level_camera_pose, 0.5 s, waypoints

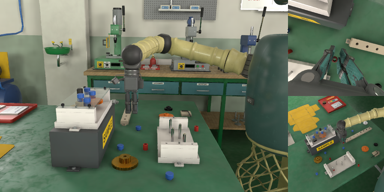R -48 326 1054, 0 100 0, 8 0 100, 17. Base. Camera 1271, 0 25 97, 100 -2 0
R488581514500600500508500600017 B500500500

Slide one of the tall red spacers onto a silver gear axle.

R518577475500600500504500600009
